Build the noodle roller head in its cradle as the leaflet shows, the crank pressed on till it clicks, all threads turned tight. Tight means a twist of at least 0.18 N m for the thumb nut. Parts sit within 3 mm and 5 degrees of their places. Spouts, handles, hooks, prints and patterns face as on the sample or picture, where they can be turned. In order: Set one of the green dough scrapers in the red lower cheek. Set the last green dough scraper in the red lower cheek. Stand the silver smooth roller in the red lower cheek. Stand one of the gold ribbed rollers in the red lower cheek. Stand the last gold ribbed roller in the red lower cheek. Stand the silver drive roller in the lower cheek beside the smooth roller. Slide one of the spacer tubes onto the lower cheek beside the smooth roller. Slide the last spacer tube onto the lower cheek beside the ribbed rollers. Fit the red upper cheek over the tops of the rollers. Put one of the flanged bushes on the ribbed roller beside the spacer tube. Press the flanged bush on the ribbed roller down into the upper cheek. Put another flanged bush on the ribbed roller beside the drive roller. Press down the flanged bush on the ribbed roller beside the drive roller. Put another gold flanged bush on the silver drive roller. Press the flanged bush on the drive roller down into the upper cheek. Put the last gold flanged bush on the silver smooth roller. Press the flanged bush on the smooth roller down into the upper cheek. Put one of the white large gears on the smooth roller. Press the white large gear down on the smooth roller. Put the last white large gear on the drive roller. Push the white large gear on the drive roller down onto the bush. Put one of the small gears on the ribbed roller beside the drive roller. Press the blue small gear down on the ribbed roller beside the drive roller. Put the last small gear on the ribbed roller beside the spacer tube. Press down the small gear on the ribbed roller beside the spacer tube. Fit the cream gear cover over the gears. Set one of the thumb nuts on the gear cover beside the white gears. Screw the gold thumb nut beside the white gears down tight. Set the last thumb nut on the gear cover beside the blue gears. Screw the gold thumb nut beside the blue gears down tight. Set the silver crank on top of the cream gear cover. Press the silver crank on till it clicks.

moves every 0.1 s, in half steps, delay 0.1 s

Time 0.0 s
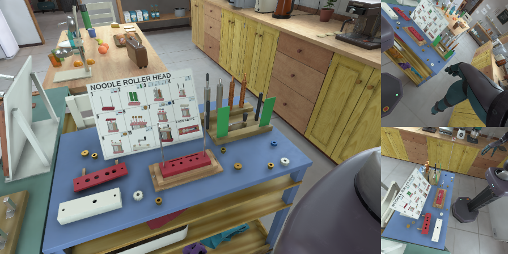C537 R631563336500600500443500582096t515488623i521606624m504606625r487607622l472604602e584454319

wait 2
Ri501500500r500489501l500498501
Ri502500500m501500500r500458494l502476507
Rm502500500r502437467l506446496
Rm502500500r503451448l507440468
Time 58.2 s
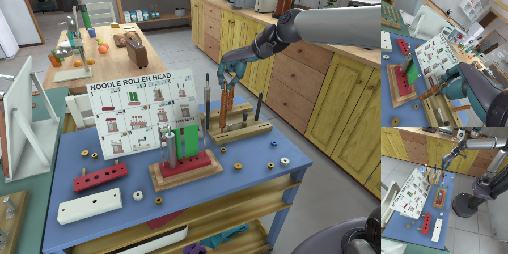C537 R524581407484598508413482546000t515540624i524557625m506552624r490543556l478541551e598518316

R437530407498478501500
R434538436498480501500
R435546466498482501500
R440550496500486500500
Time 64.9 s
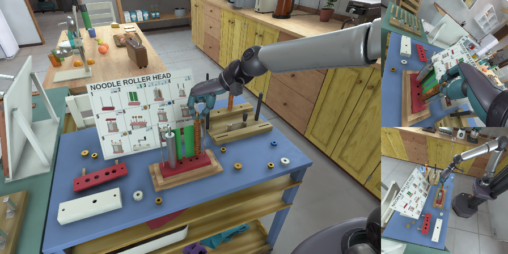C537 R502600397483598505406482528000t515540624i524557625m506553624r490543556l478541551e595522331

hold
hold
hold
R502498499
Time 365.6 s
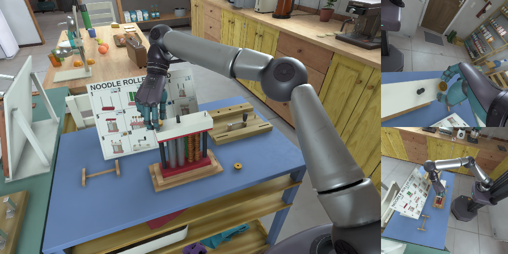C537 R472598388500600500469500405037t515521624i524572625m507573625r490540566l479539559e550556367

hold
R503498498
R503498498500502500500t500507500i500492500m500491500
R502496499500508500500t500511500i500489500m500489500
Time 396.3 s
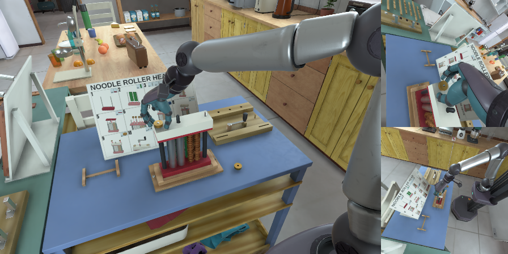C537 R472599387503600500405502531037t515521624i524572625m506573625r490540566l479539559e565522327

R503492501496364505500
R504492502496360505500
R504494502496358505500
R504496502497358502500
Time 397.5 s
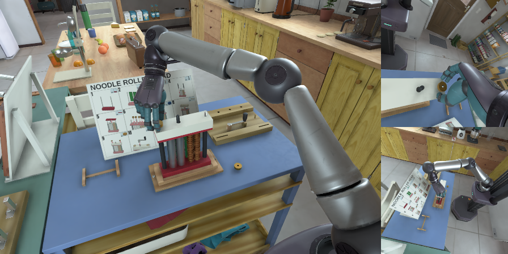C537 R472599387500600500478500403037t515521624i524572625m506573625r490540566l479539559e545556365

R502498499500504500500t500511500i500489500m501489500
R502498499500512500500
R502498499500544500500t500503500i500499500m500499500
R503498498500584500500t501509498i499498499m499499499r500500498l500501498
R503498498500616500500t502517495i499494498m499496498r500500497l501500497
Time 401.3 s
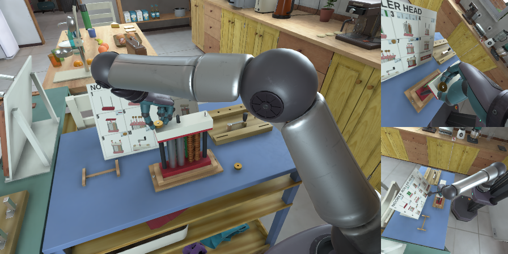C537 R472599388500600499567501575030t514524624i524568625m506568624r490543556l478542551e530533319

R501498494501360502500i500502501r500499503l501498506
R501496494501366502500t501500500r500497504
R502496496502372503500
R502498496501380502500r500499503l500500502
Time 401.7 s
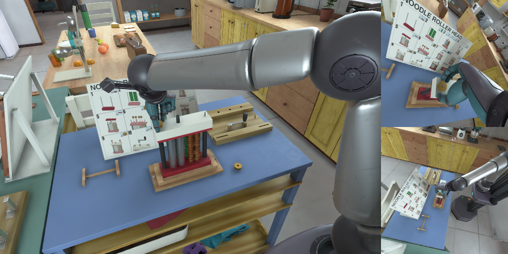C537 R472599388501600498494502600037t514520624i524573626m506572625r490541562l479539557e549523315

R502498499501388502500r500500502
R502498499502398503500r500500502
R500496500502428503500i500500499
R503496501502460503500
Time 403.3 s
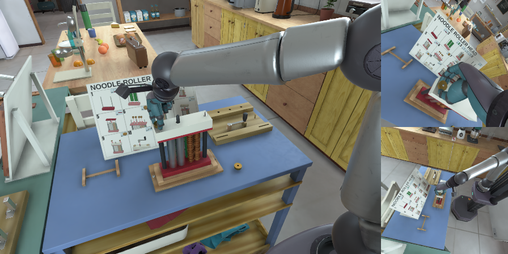C537 R472599387500600498469502595020t515531623i524565625m506565624r490540563l479539558e555521315

R503496501503638498500r500500497l500500498
R503496501503640498500r500500497l500500498
R503496501502640499500m501488495r500500497l500500498
R503498501502640499500
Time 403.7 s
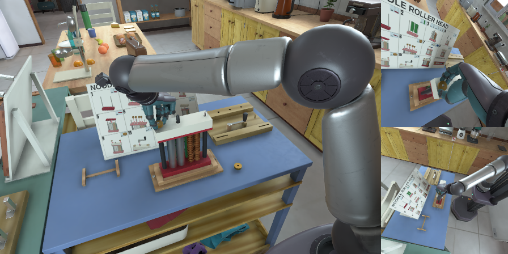C537 R471599387500600500544500590019t515530624i524564625m505563624r490540560l479540555e539527316

R504498499501630497500t503527489r500501498l500501498
R504498499499592498500
hold
Rr499501499l500501498
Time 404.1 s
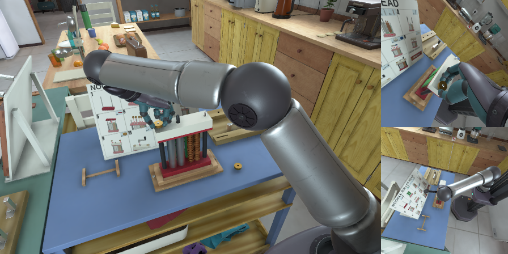C537 R471599387500600500590500543019t514530624i524564625m506564624r491541558l479540553e522541323

hold
hold
Rt503526490i497488496r500501499
R504498499500494500500t502513496i499494498m500494498
R504498499500480500500t500499500i501500500m500501500r500500501
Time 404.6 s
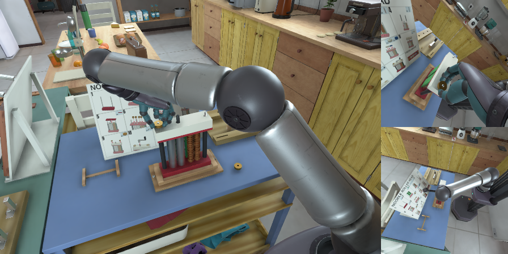C537 R471599387500600500592500539019t515530624i524564625m506564624r490541557l478541551e520542324

R504498499500444500500t500498500i500502500m500502500r500499501
R504498499498406501500t500497500i500505500m500504500
R504496499498376501500t500493500i499508500m500507500r500500502l500499502
R503498498500364500500t500493500i500505500r500500502l500498505
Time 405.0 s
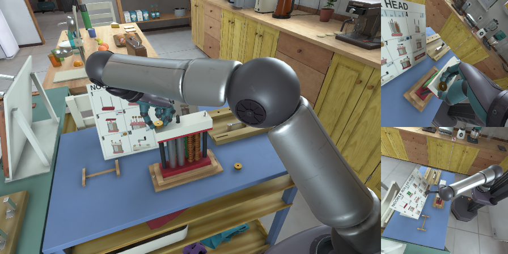C537 R471599388500600500579500561025t515526624i524567625m506566625r490541557l478541551e526537321

R502498496500360500500i499503500r500499506l500499504
R502498496501360502500t500499500
R502498496501364502500r500500502l501500502
R502496496501370502500i500500501r500500502
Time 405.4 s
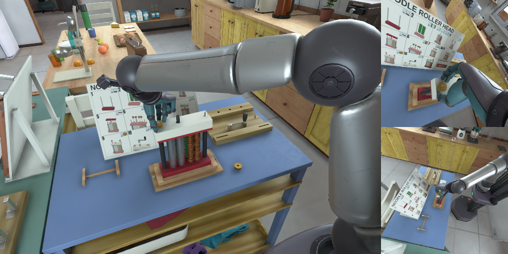C537 R472599388501600499513501599038t515520624i524572625m506572625r490540563l478540555e544525315

R502496496501380502500r500500502l500500502
R502496499501390502500l500500502
R503498501502400503500r500500502
R501496502502428503500l500500501
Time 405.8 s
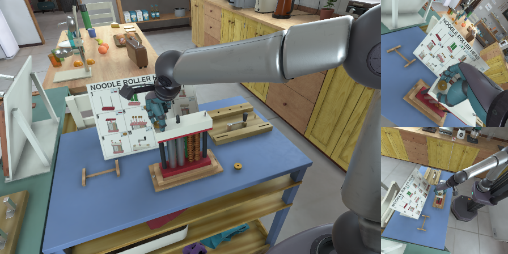C537 R472599387502600499446502584037t515520624i524572626m506572625r490540565l478540558e558521317

R503496501501460504500i500501500l500500501
R502496499499484503500
hold
hold
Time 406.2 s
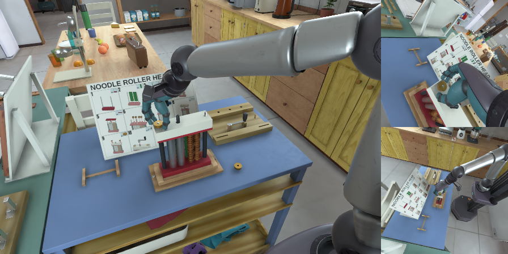C537 R472599387500600500422500563037t515520624i524573626m506572625r490540566l478540559e562521320

hold
R503498501500508500500t500510501i500488500m500490501
R503498501500518500500t500511501m500489501
R503500498500544500500t500510500i500493499m500495500
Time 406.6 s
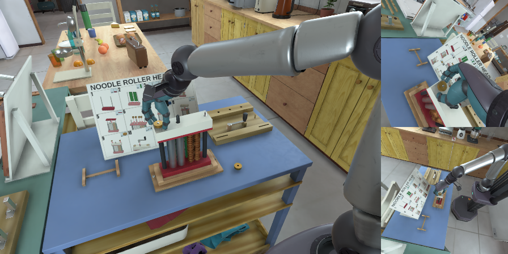C537 R472599387500600500422500563033t515523624i524570626m506570625r490540566l478540559e562521321

R502500496500570500500t500502499i500497499m500499499
R502500496500592500500t502512496i499492498m500494497r500500498l501500499
R502498499502608499500t503521493i498487496m500489495r500500497l501500498
R503498501502622499500t504529488i497483494m499484493r500500497l501500497e425520492
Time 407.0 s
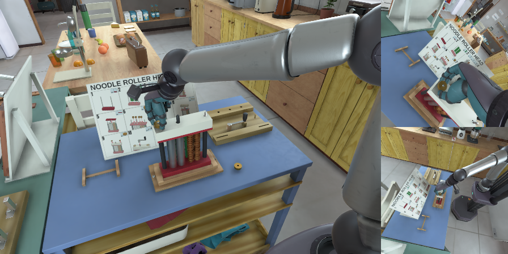C537 R472599387500600499447501585022t514528624i524565626m506565625r490540566l478540559e557521316

R503498501503632498500t504529489i497483494r500500497
R503498501503638498500t505530488i497482494r500500497l500500498
R503498501503640498500r500500497l500500498
R502498499502640499500t505529489i497484495m500488495r500500497l500501498
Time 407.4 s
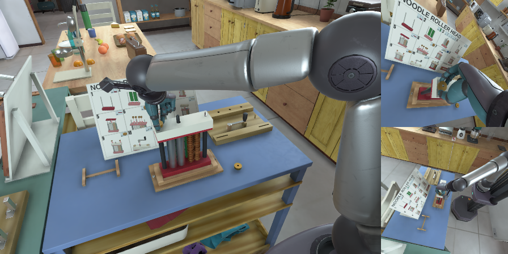C537 R472599387500600499516501599019t514529624i524563625m506563625r490540562l479540556e544525315

R502498499502640499500t505527490i497485495m500489496r500501497l500501498
R503498498501630497500t505525491i497487495m500490496l500501498
R503498498499592498500t505522492i498488495m500491496r500501498l500501498
Rt506520493i498489496m500492496l500501498
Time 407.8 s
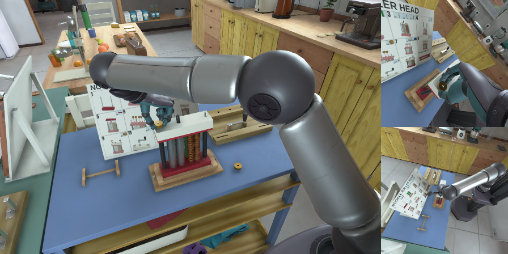C537 R471599387500600501581500558019t513529624i524563626m506563625r490541558l479541553e525538321

Rt506519495m500492497r499501499
Rt506521493i498488496m500491496r499501499
Rt505525492i498486496m499490496r500501499
Rt505525491r500502499
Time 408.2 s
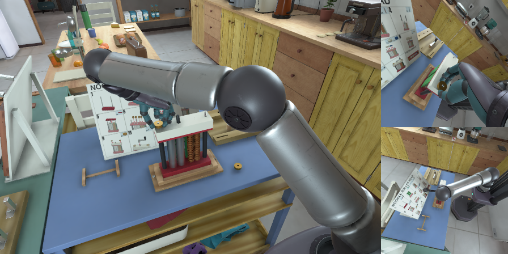C537 R471599387500600500592500540020t515528624i524563625m506563625r490542557l478542551e520542324

Rt505526491
Rt503518495i498490497m500493497r500501500
R504498499500494500500t501505499i499497499m500498499r500499500
R504498499500478500500t500499500i500501500m500501500
R503498501500440500500t500497500i500504500m500504500r500499500
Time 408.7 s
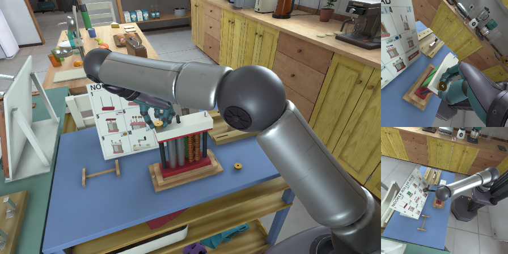C537 R472599387500600500591500541021t514527625i524564626m505563625r490542556l478542551e520542324

R502498499500402500500t500496500i500507500m500506500r500499501
R503498498500376500500t501493499i500510499m501509500r500498503l500499501
R502498496501364502500t501495500i500507500r500499506l501498505
R502498496501360502500t500498500i500502500m501503500l500499504
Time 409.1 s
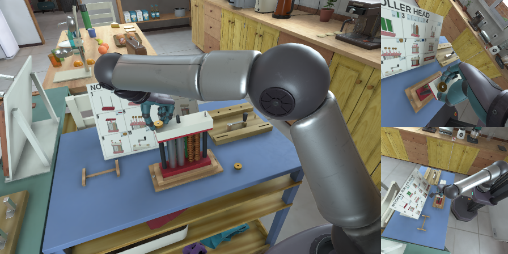C537 R472599388500600499557500582036t515521624i524572625m506571625r490540558l478541552e530533318

R502498496501362502500r500500503l501498504
R501498494501366502500t500501500r500500502l500499504
R501498494501372502500r500500502
R502498496501382502500r500500502l500500502
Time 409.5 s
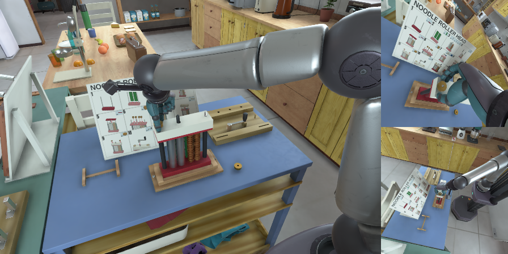C537 R472599388501600499483501598037t515520624i524573626m507573625r490540563l478539558e549523315

R502498499501390502500r500500502
R503498501501402502500r500500502l501500501
R501498502501432504500
R503496501501462504500
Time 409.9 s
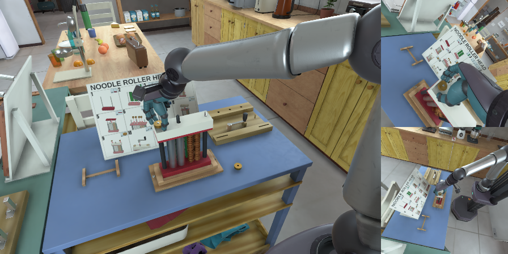C537 R472599387502600500429501570037t515521624i524573626m507573625r490540566l479539559e559521318

hold
hold
R503498498500500500500
hold
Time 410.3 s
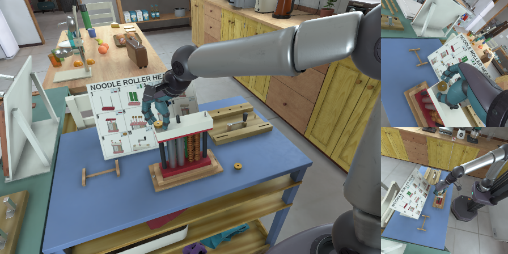C537 R472599387500600500422500562037t515521624i524573626m507572625r490540566l479539560e562521320

hold
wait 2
Rt500506500i500493500m500494500
Rt500512500i500487500m500488500
Rt500512500i500491500
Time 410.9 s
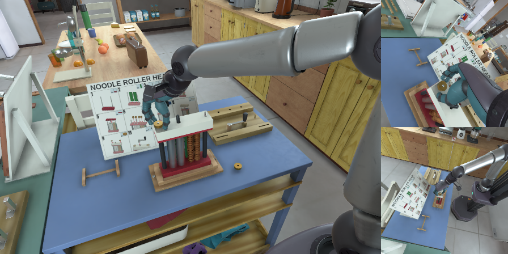C537 R472599387500600500422500563034t515522624i524571626m507571625r490540566l479539560e562521320

Rt500504500i500499500m499500500
Rt501507498i499494498m499496498
Rt502523491i498486495m499488494r500500497l500500498
Rt504535484i497479492m499481491l500500497
Rt505538481i496478491m499480490r500500497l501500497
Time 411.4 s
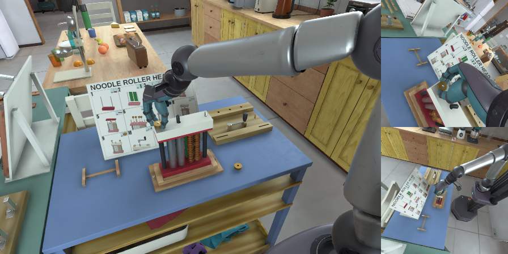C537 R472599387500600500422500563020t515529624i525564626m506565625r490540565l479539559e562521320

R502498499500502500500t505539480i495478491m500479490r500500497l501501497
R502496499500514500500t505538481i495477491m500481491r500500497
R502496499500526500500t504537482i495478491m499481492r500500497l500500498
R501496497501536502500t503535483i495480492m499483492r500500497l500500498
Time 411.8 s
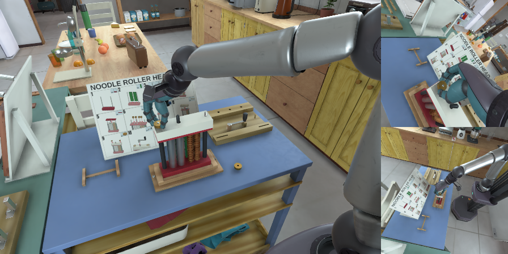C537 R472599388501600500423501564018t516530624i525563625m506563624r490540561l479540555e561521320

R502498499501542502500t504532486i496481493m501485494l500500498
R503498501500544500500t505529488i498483494m501486494r500501498l500501498
R503498501500544500500t506528489m500486494
R503498501502544499500t506526490i496486495m500487494r499501498l500501499
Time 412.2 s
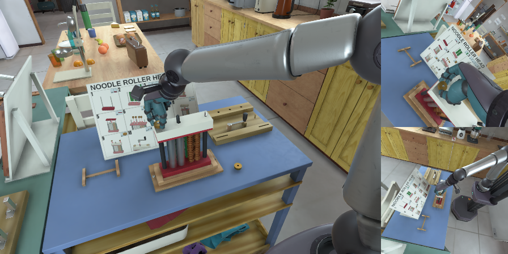C537 R471599387500600500439500579017t512531624i526562625m505563625r491541558l479540553e559521317

R504498499502544499500t506524491m501488495l500501499
R504498499500544500500t506523492i496487496m501489496r499501499
R504498499500542500500r500502499l500501499
R504498499500534500500t507523492
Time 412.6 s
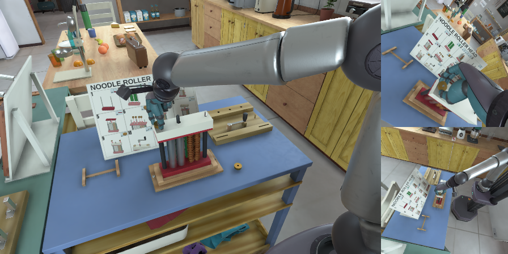C537 R471599387500600500461500592018t512530624i526562625m506564625r490542556l478541551e555521315

R504498499500526500500
R504498499500520500500
R504498499500516500500
R503498498500514500500
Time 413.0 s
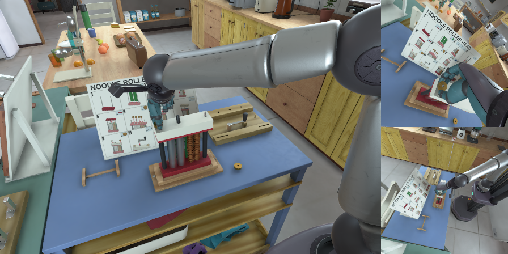C537 R471599387500600500477500597019t513530624i525562626m507564625r490543556l478542551e552522314

R503498498500514500500
R503498498500516500500t507524492i496486495m499488495
R504498499500516500500
R504498499500516500500
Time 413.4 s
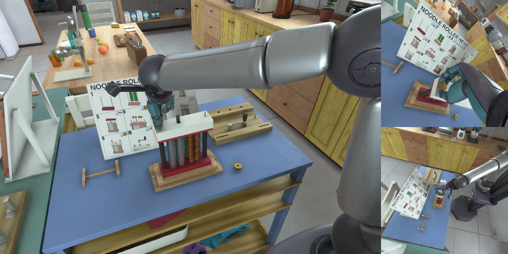C537 R471599387500600500485500599019t513530624i525562626m506564625r490543556l478542551e550522314

R504498499500514500500
R504498499500514500500
R504498499500514500500t508524491m500489495
hold
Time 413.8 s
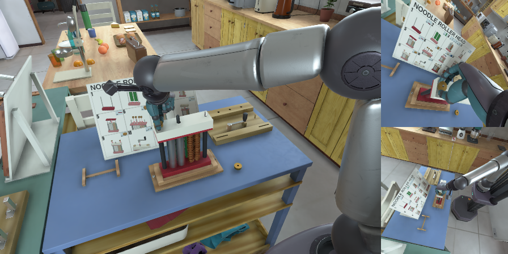C537 R471599387500600500493500600019t513530624i525562626m506563625r490543556l478542551e549523314

hold
Rt508526490i496484494m500488495
R504498499500502500500
hold
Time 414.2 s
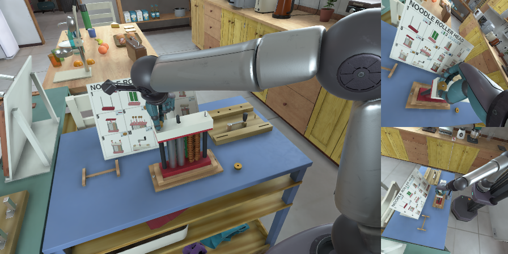C537 R471599387500600500497500600018t514530624i525562626m506563625r490543556l478542551e548523314

hold
R503498498499516498500
R503498498499530498500
R503498498500542500500
R503498498500546500500e464518511
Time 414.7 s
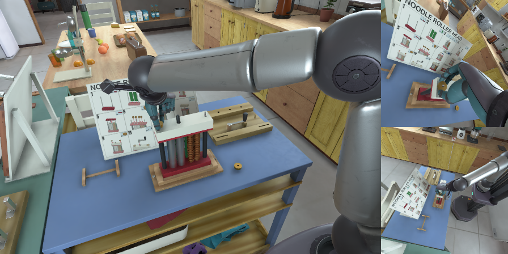C537 R471599387500600500504500600018t514530624i525562626m506563625r490543556l478542551e546524314

R504498499500548500500
R504498499500546500500
R504498499500534500500
Rt510527490
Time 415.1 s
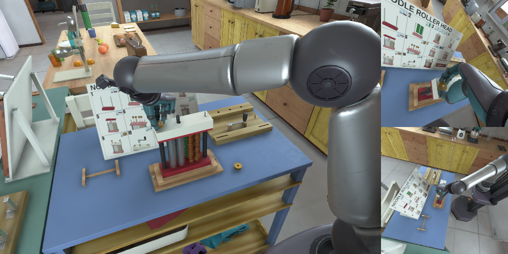C537 R471599387500600500530500595018t513529624i525562626m506563625r490543556l478542551e540527315

hold
hold
hold
R504498499500514500500t511526490m499489495
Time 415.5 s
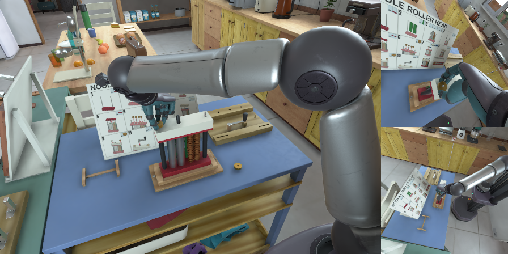C537 R471599387500600500537500593018t513529624i525562626m506563625r490543556l478542551e538528316

R504498499500526500500
R504498499500534500500
R504498499500536500500
R506498498500526500500
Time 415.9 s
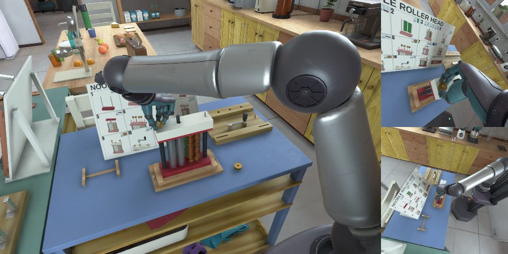C537 R471599387500600500547500588018t513529624i525562626m506563625r490543556l478542551e536529316

hold
Rt511527490i496484494m500488495
hold
hold
